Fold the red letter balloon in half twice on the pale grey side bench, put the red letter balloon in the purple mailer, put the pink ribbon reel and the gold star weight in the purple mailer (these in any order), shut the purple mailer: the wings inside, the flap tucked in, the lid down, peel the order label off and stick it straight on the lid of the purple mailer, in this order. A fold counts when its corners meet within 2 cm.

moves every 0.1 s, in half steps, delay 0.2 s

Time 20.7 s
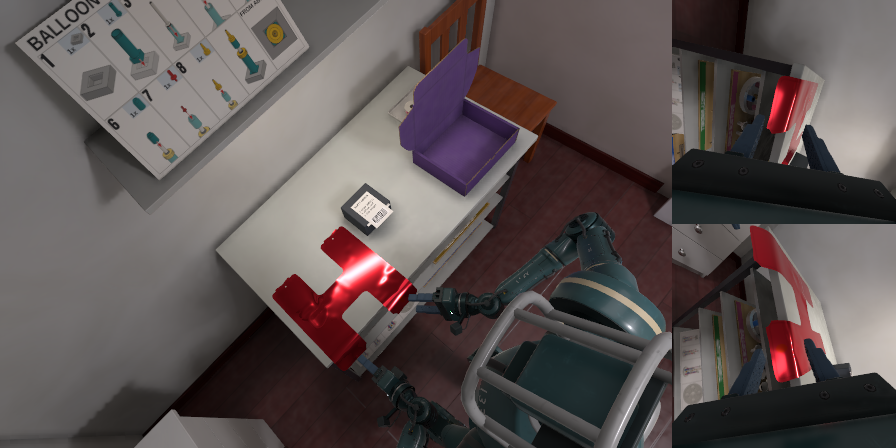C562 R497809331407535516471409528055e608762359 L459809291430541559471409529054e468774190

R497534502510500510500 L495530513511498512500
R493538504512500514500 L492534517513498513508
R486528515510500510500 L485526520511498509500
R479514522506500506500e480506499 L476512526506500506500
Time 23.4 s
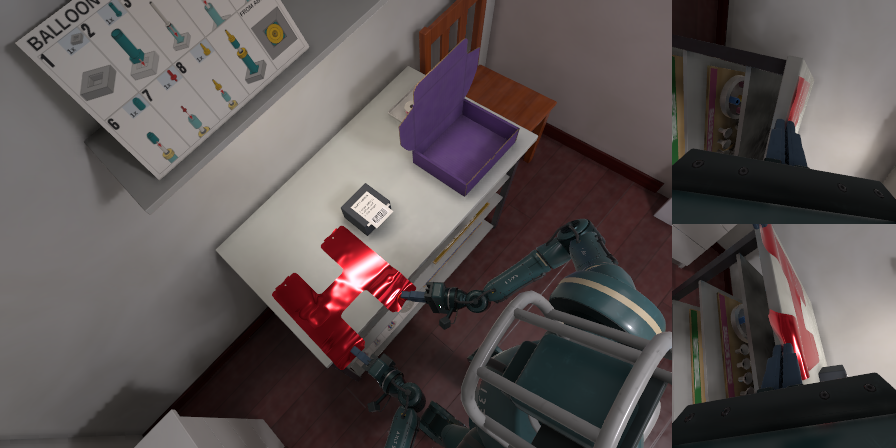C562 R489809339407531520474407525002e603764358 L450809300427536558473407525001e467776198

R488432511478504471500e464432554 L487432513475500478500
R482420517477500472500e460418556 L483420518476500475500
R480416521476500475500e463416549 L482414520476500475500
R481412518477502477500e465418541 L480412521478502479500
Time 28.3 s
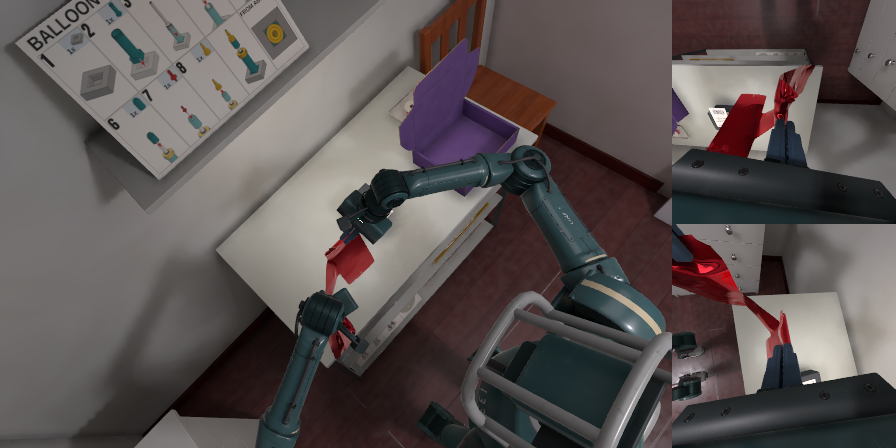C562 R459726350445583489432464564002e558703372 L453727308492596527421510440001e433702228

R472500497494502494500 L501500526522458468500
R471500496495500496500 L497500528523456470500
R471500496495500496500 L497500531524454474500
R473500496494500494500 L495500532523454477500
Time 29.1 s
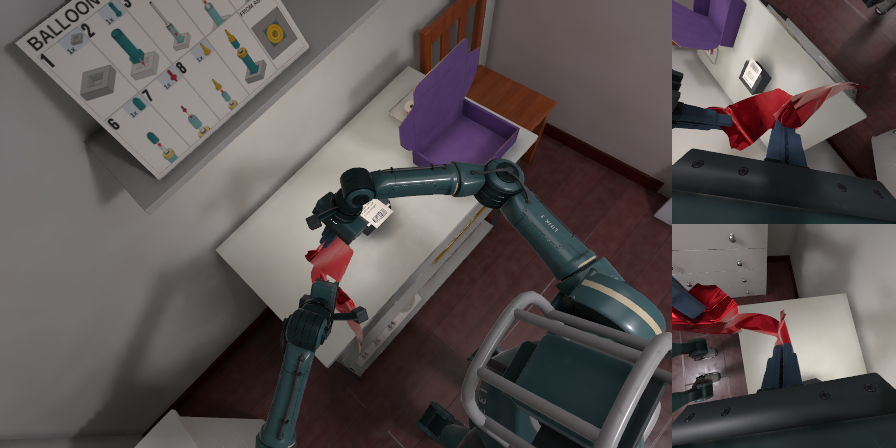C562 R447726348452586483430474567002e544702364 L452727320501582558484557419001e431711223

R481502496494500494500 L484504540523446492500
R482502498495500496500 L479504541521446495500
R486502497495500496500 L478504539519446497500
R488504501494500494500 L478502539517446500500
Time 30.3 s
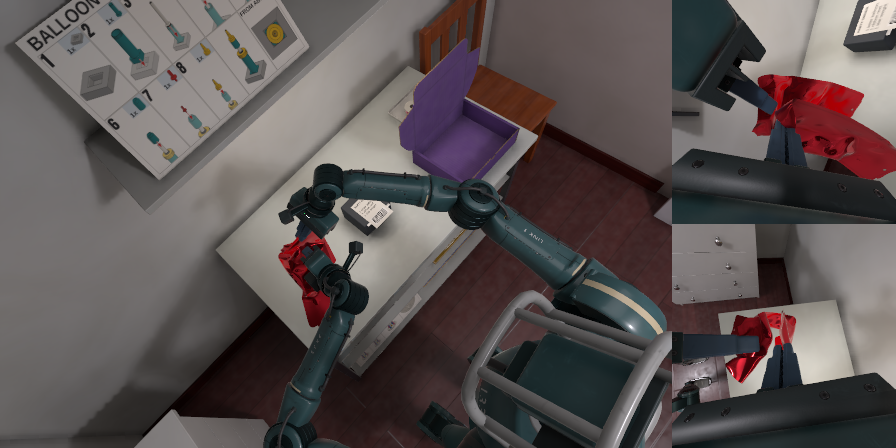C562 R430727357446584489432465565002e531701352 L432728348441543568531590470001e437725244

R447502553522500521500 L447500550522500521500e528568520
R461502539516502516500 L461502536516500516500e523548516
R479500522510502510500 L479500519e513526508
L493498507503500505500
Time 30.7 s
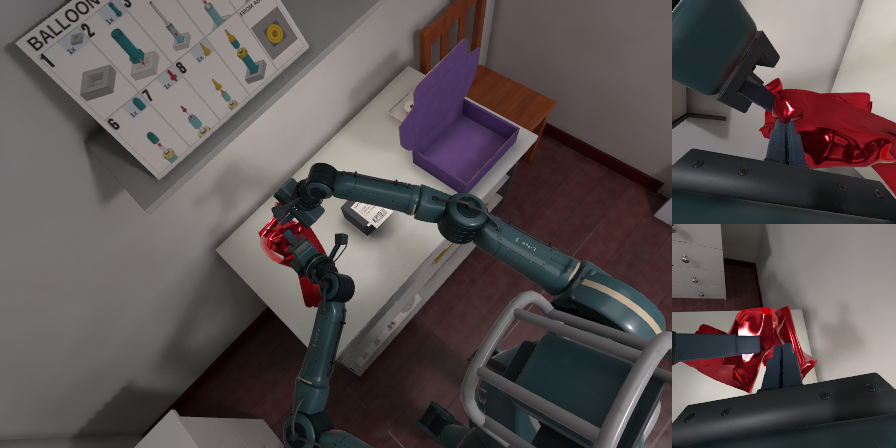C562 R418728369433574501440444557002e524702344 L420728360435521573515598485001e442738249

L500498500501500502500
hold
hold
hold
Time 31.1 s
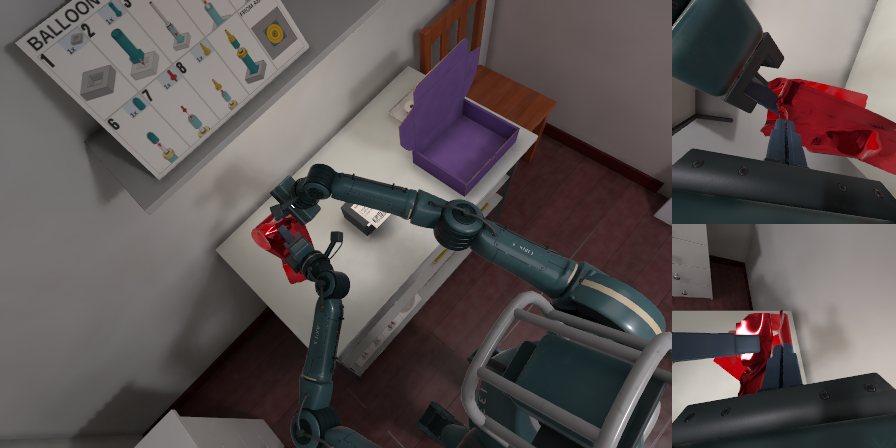C562 R416728370431572504442441556002e524702344 L418728361435517574512598488001e443739250

hold
hold
hold
hold
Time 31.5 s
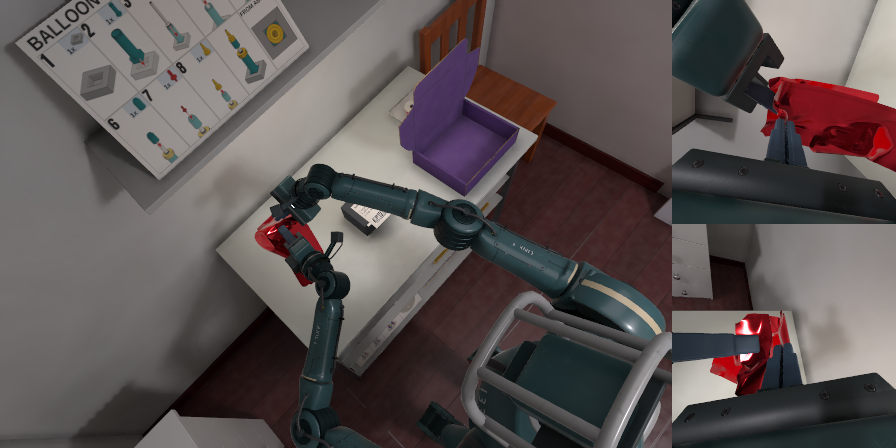C562 R416728370431572504442441556002e524702344 L418728361435517574513598488001e442739250

hold
hold
hold
hold
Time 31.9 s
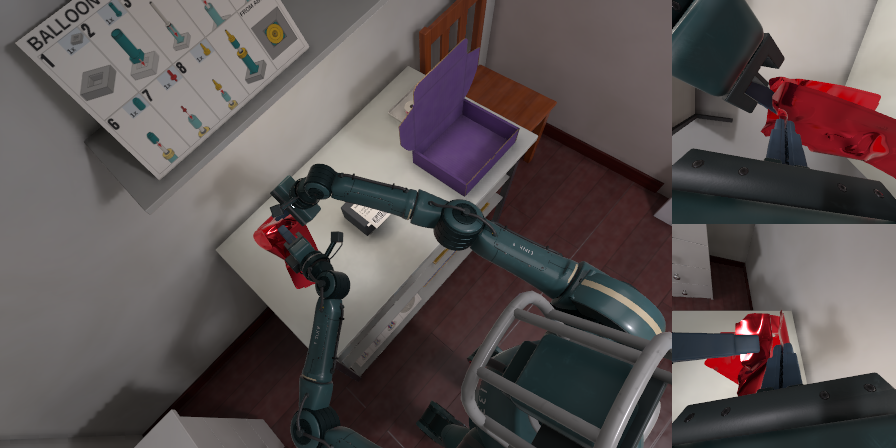C562 R416728370431572504442441556002e524702344 L418728361435517574513598488001e442739250

hold
hold
hold
hold
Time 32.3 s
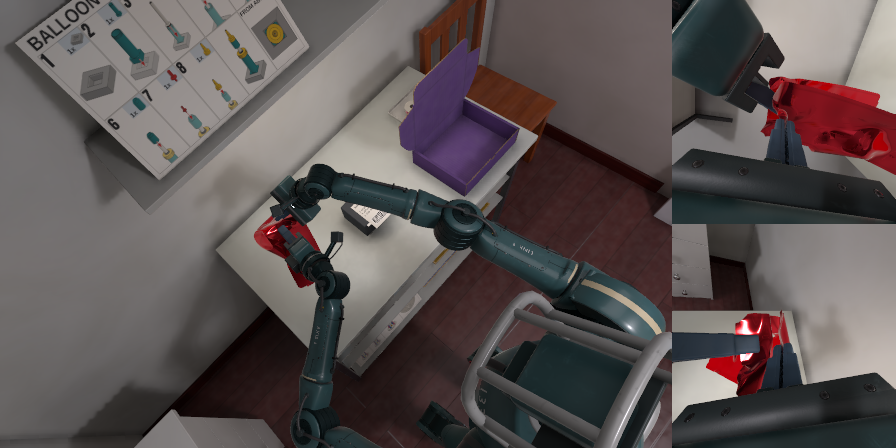C562 R416728370431572504442441556002e524702344 L418728361435517574513598488001e442739250

hold
hold
hold
hold
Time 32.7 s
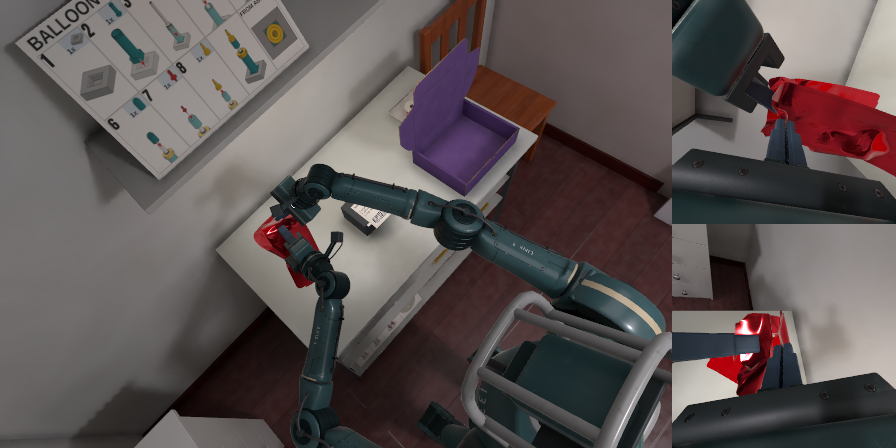C562 R416728370431572504442441556002e524702344 L418728361435517574513598488001e442739250

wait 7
R494492506505500504500 L494502506
R488486511510500510500 L486504512e508510509
R487482513513500513500 L484502516e512514511
R486482515513500513500 L486504515e512512511
R487480513512500514500 L486504515
R486482512512500514500 L487506513
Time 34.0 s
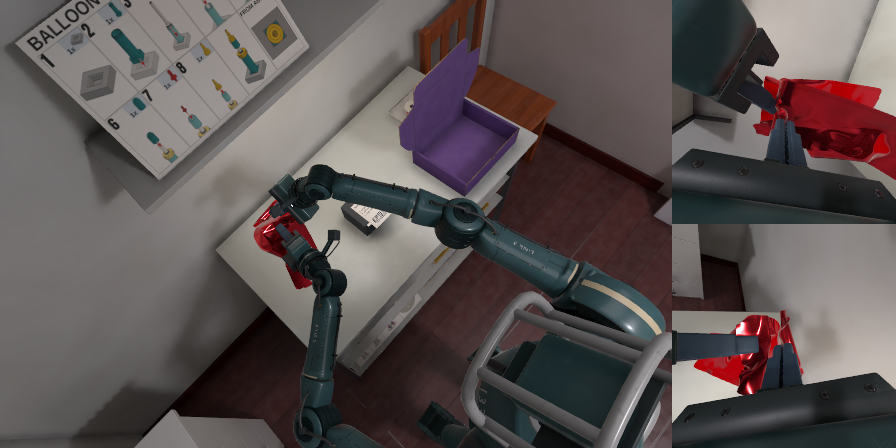C562 R414725372426567508446434552002e525702345 L416729364435518574513598488001e444741252

R486482515513500513500 L486504515
R486482512512500511500 L486502512
R492486506508500509500 L490502507
hold
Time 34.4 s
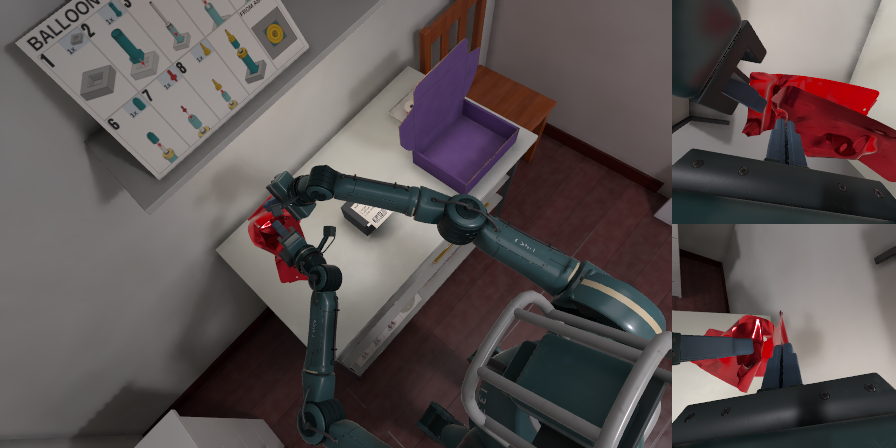C562 R411721375420559514452425545002e526703347 L413730366435518574513598488001e446741254

L501500502
hold
hold
hold
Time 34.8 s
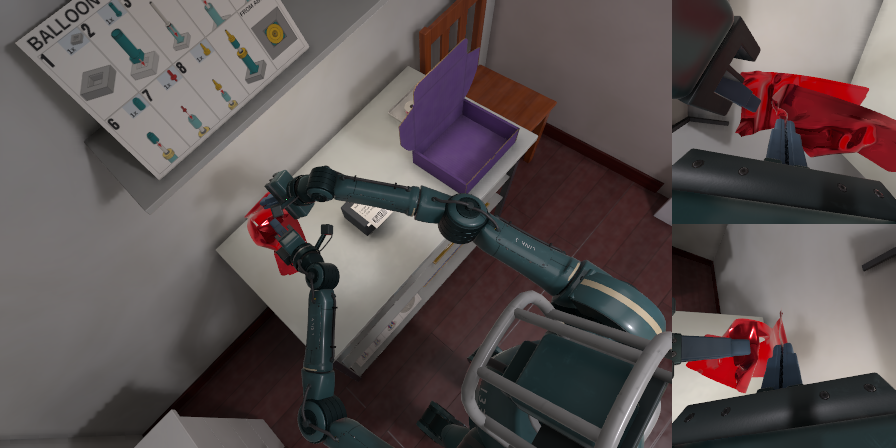C562 R411720375419556515455422543002e526703347 L412730367435518574513598488001e446741254

hold
hold
hold
hold
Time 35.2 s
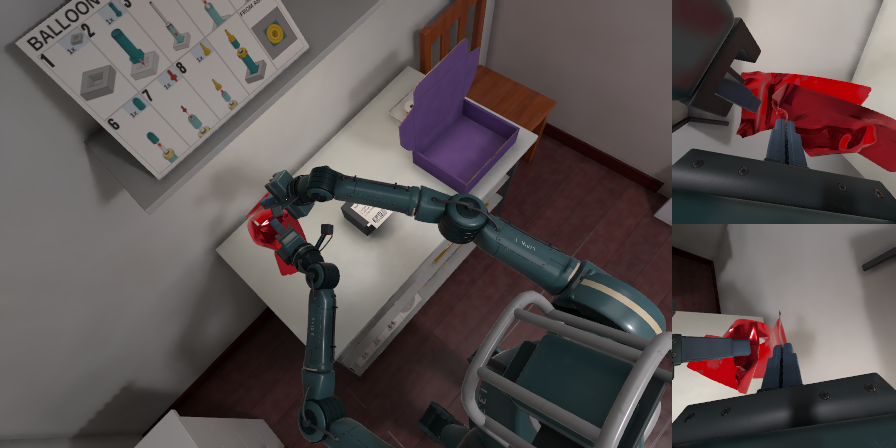C562 R411720375419556515454422543002e526703347 L412730367435518574513598488001e446741254

hold
hold
hold
hold
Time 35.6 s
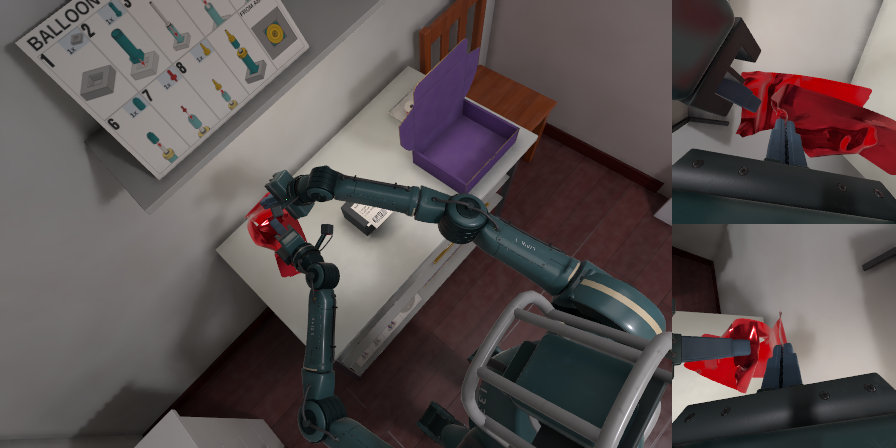C562 R411720375419556515454422543002e526703347 L412730367435518574513598488001e446741254

hold
hold
hold
hold
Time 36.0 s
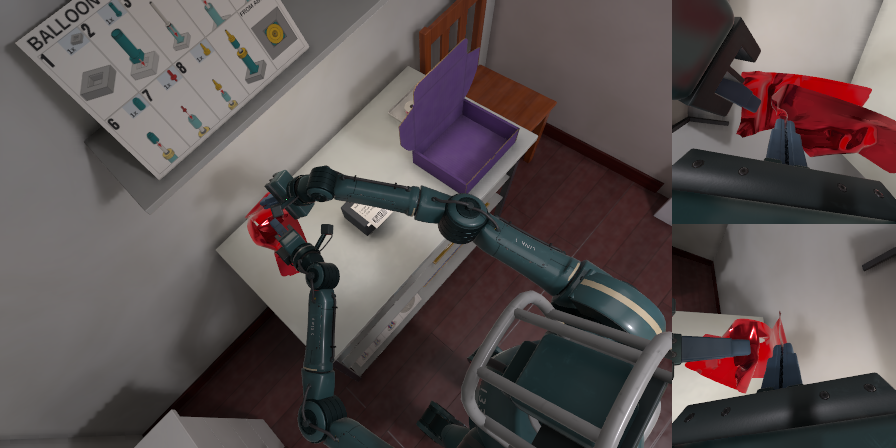C562 R411720375419556515454422543002e526703347 L412730367435518574513598488001e446741254

hold
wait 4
B504500500
B514500500
L498502501 B524500500
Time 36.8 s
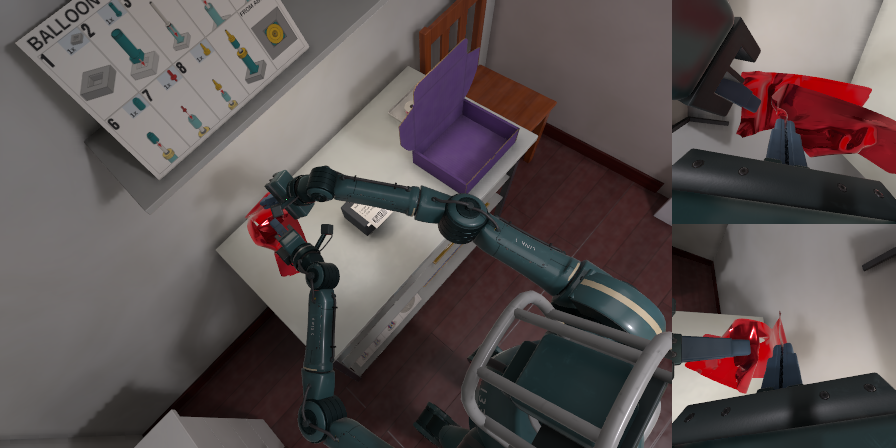C562 R410720375419556515455422543002e526703348 L412730367435517574512598488001e445741255

B525500500
R498504504 B514500500
hold
hold
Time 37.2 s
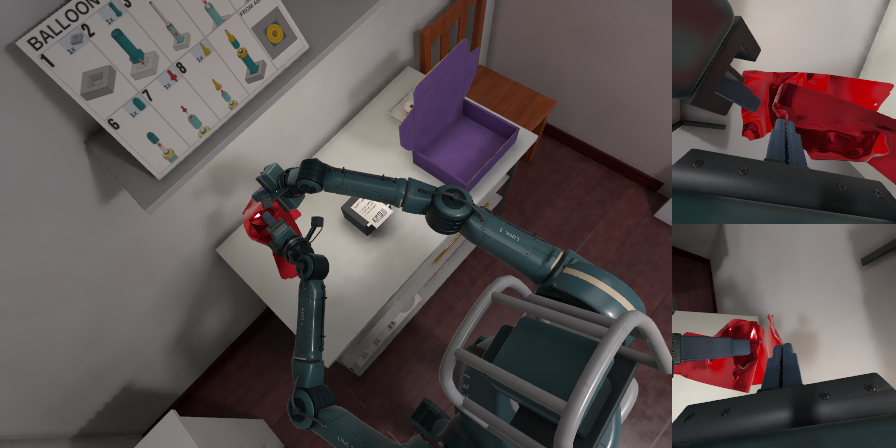C562 R403721383419556515454423544002e520703354 L405731374435518574513598487001e439741261

hold
hold
hold
hold
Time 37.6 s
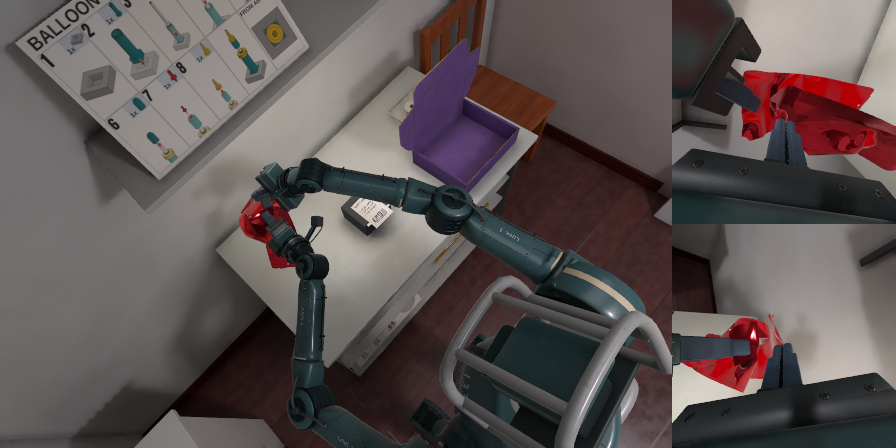C562 R404720382419556515454422543002e520703353 L406730373435518574513598488001e439741260

hold
hold
hold
hold
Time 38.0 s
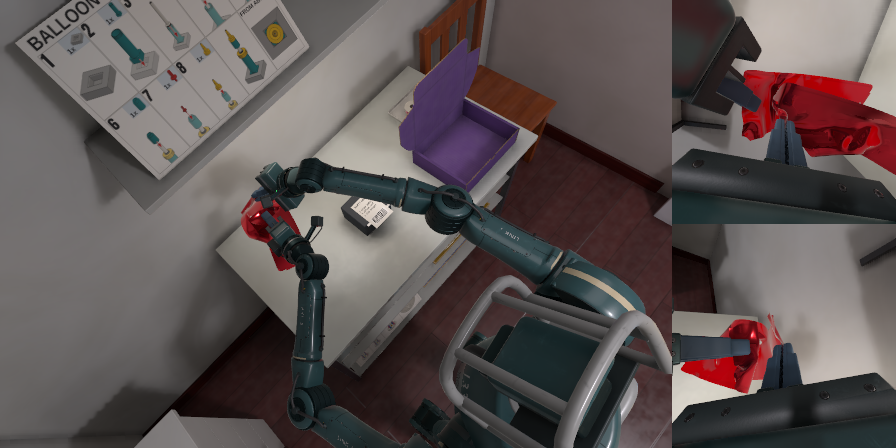C562 R404720382419556515454422543002e520703353 L406730373435518574513598488001e439741260

hold
hold
hold
R502500499 L503500498
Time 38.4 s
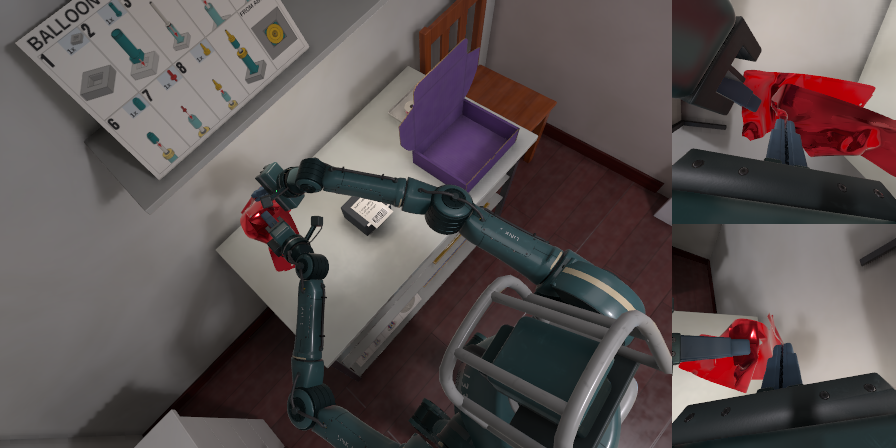C562 R404720382419556515454422543002e520703353 L406730373435518574513598488001e439741260

R513504487 L513506487
R525510473 L524514474
R534514468 L532516469
R535514466 L534514468
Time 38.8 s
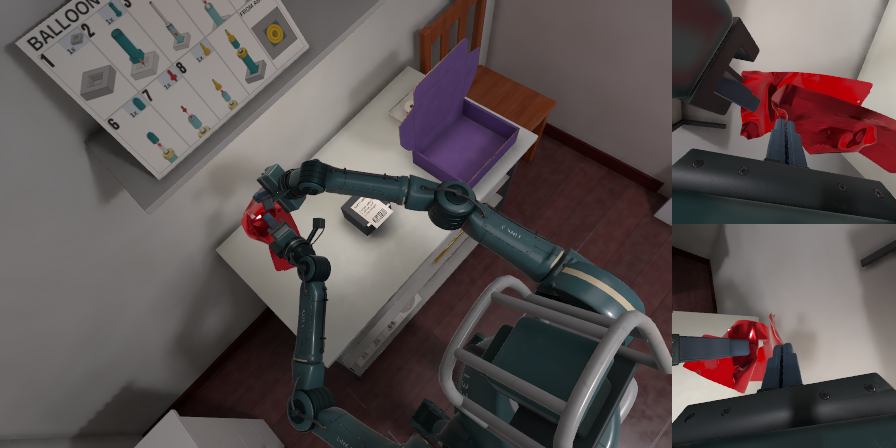C562 R407721379419556515455422543002e525704359 L408731370435518574512598488001e439743258

R536514464 L532514466e509538477
R536514464 L532514466
R536512464 L534514465
R536512464 L535514466
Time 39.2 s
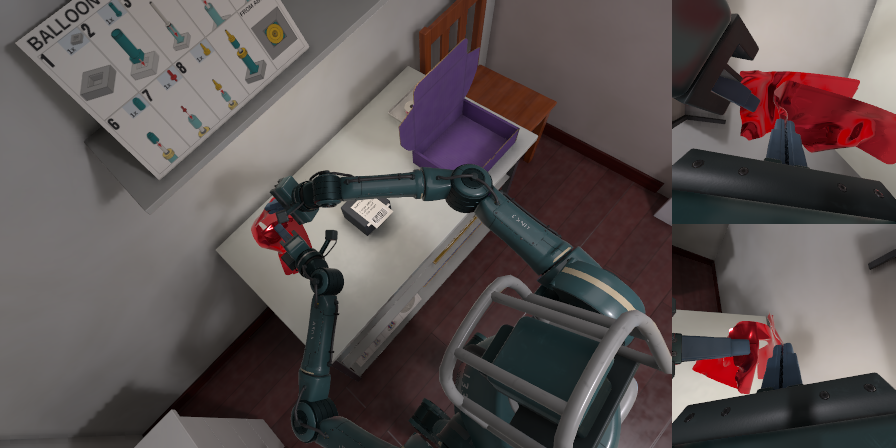C562 R415724371418556515455422543002e534705367 L416735363435518574513598488001e440750253

R537514463e531494520 L537518465
R539516464 L534520465499500498500
R539516464 L534520465e502516474
R537520463 L535522466
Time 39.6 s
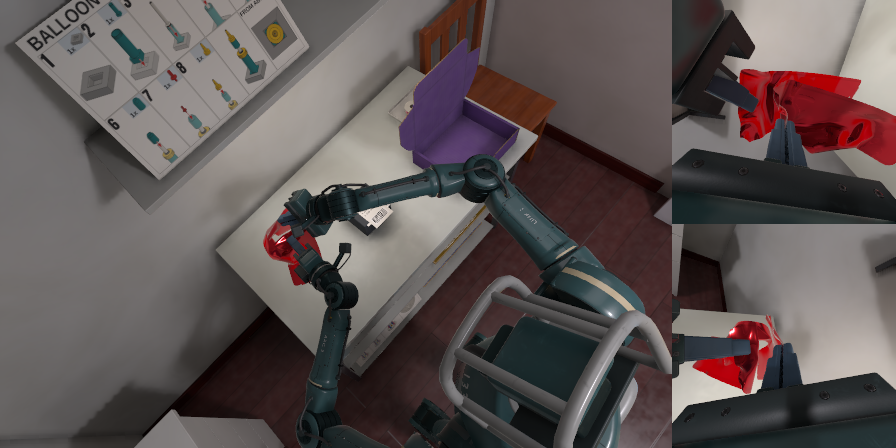C562 R423726364418556515455422543002e540704372 L424738356435518574513598487001e441755248

R537522463 L535524466499500498500e516530477
R537524463 L535526466e524542479
R536524464499500498500 L534528468499500498500
R536528464 L534530468499498498500
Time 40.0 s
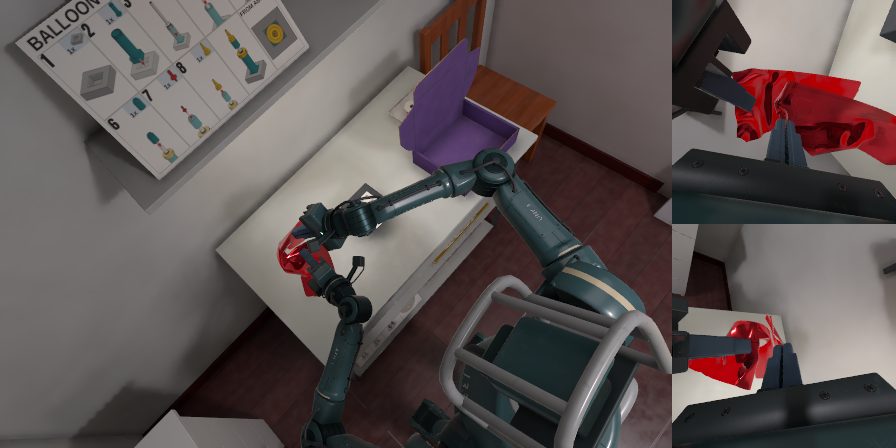C562 R431731356418556515455422543002e545706375 L431743349436519574514598487001e444761243

R535530466 L532532469499500498500
R535530466499500498500 L532534469498500497500
R535530466 L532534469
R532528466 L530530470
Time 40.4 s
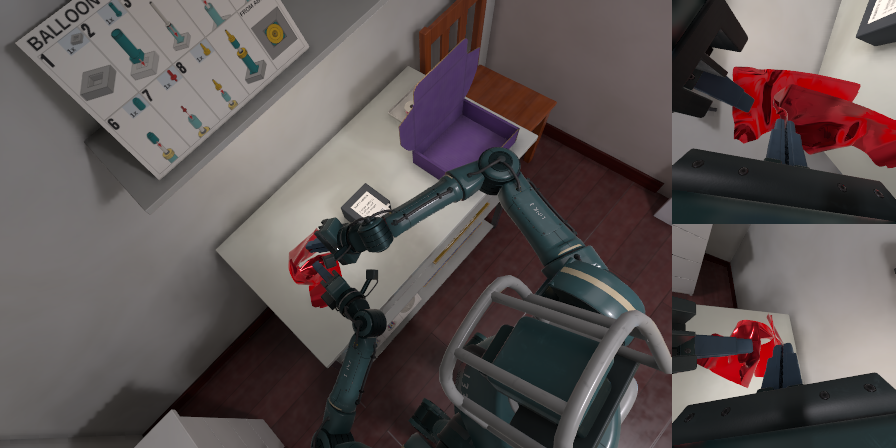C562 R439737349419557515454423544002e549709377 L438750342436521574515598485001e447767237

R520518479 L518518480499500498500
hold
R500502500
hold
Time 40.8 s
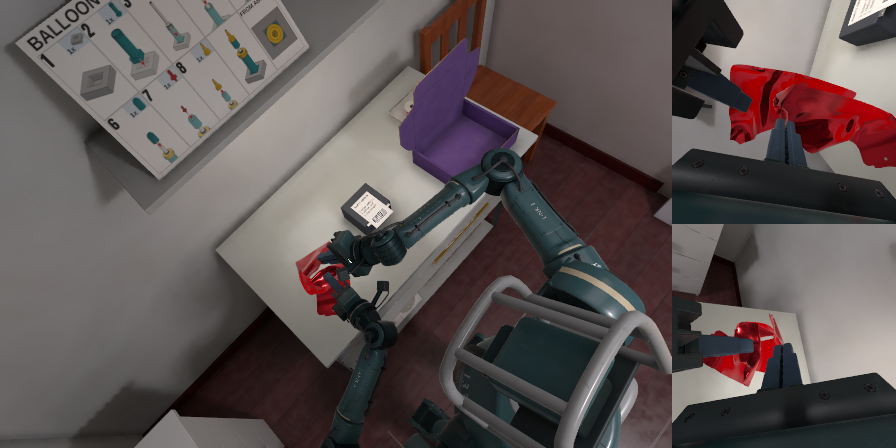C562 R443740344419557515454423544002e550711378 L443754338436522573517597485001e450770234

hold
hold
hold
hold
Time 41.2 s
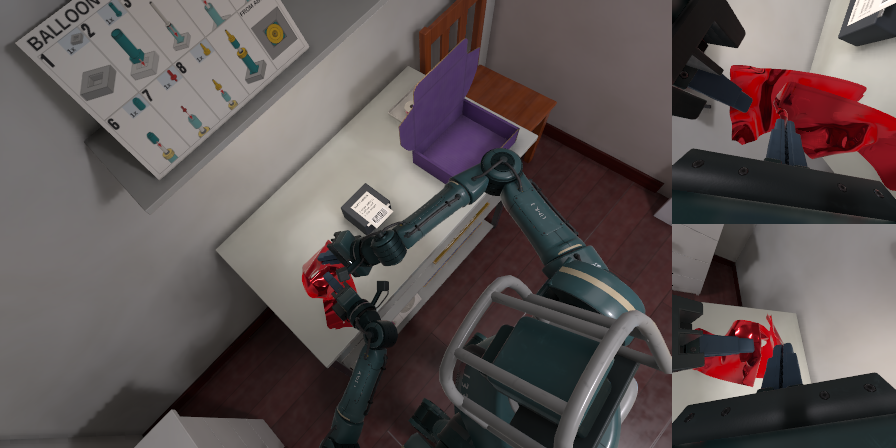C562 R443740344419557515454423544002e550711378 L442754338436523573517597485001e450770234

hold
hold
hold
hold
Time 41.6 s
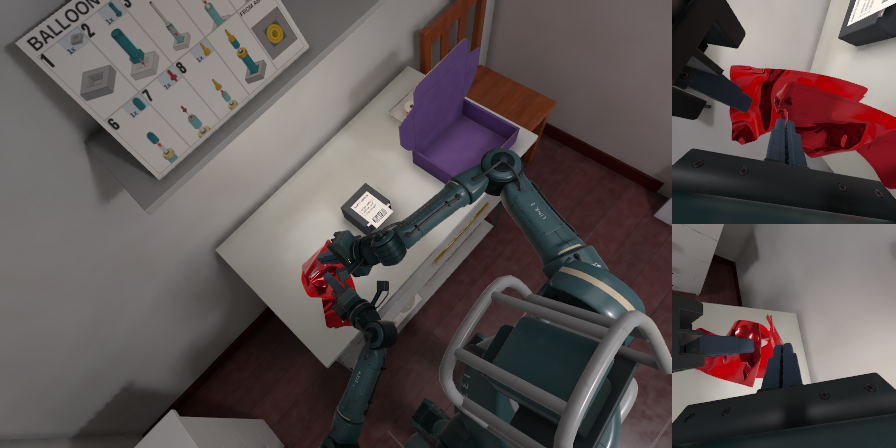C562 R443740344419557515454423544002e550711378 L442754338436523573517597485001e450770234

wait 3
R502500499
R500498500
R498484501 L498484501501500502500
R495466503 L497464502
R494454506 L498452504502500503500
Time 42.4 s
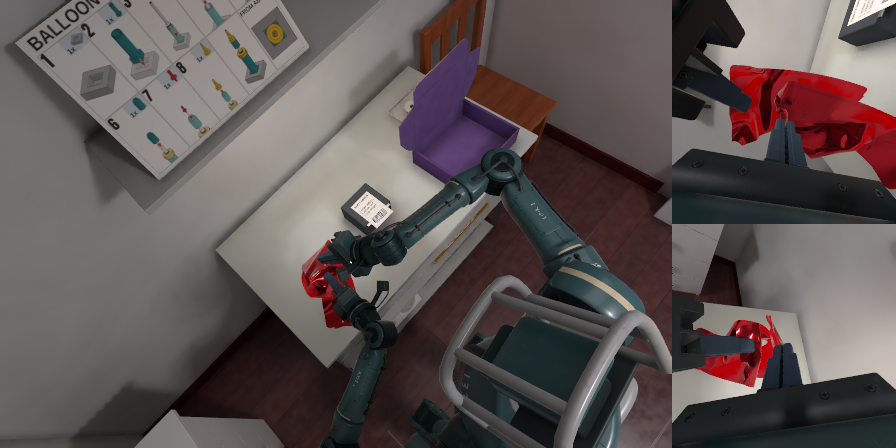C562 R443739344419557515454423544002e550710378 L442753338436522574516597485001e449770234

R493452507 L496450505
R493454507 L495450503
R493452507501500502500e499470496 L495448503502500503500
R493452504 L495450503
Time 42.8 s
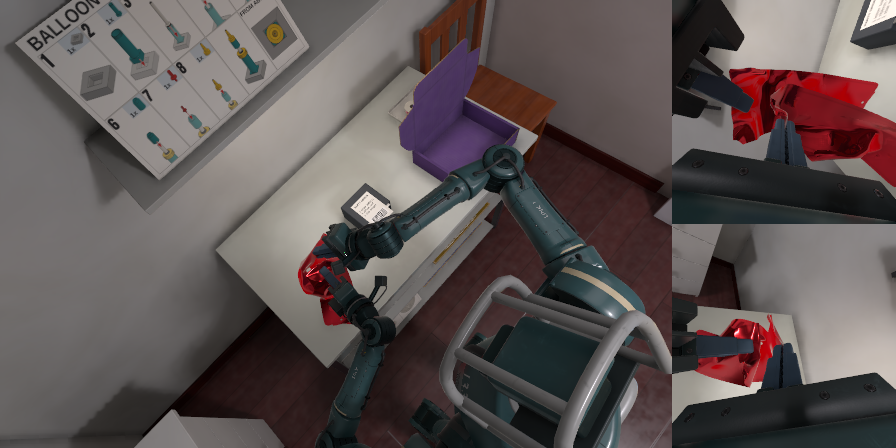C562 R442730346419557515453423544002e549705377 L442742339436521574515598486001e448767239

R493454504 L495450503e489478522
R493452504 L496450505504500502500e487474523
R494456506501500502500 L498452504
R496468505 L498468501
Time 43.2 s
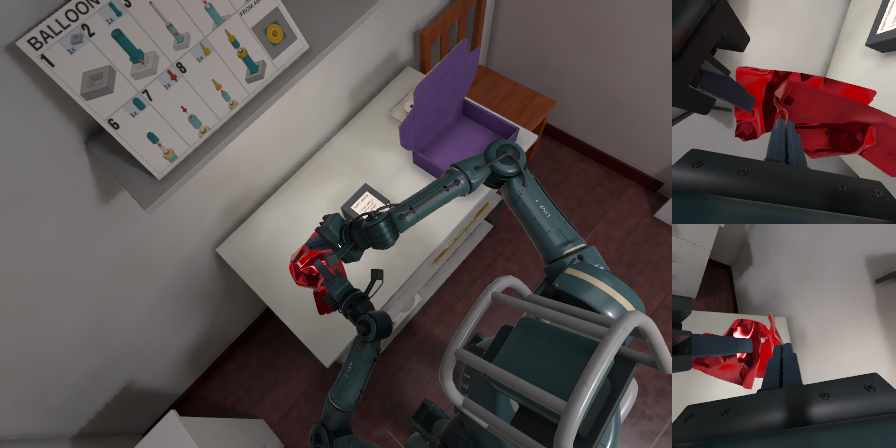C562 R440720347419557515454423544002e549700376 L441732340435518574513598487001e445762244

L498486501
hold
hold
R500500500
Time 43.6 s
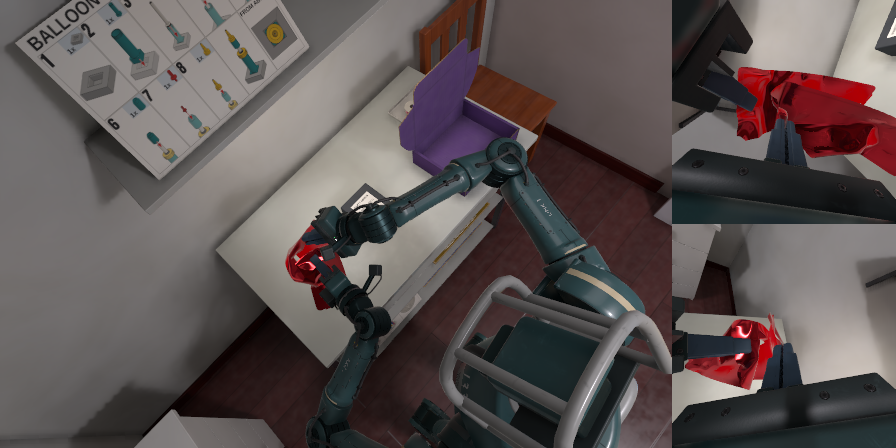C562 R440716347419556515454422544002e549698376 L440727340435518574513598488001e445761246

hold
hold
hold
hold
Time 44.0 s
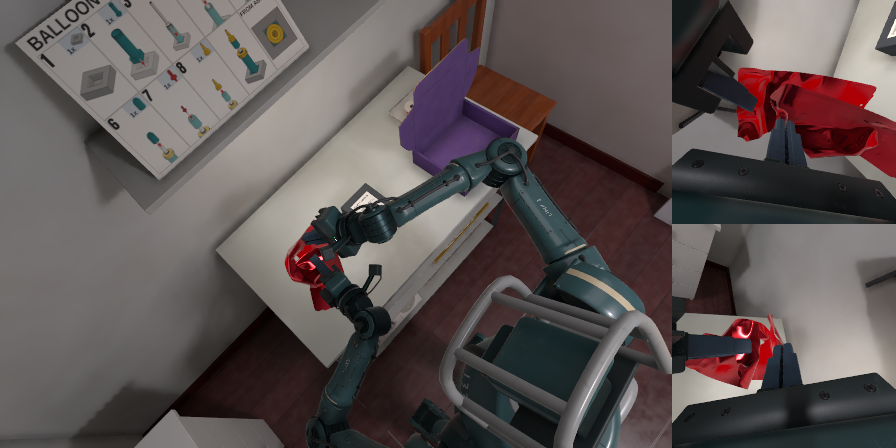C562 R440716347419556515454422544002e549698376 L440727340435518574513598488001e445761246

hold
hold
hold
hold
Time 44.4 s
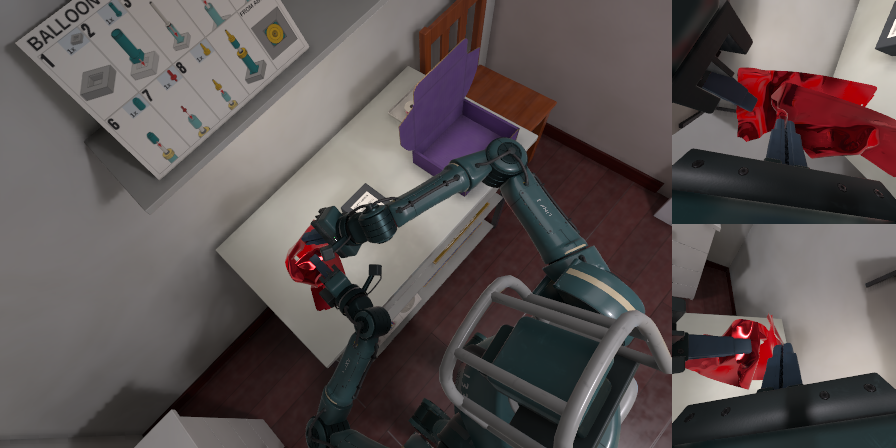C562 R440716347419556515454422544002e549698375 L440728340435518574513598488001e445761246

hold
hold
hold
hold
hold
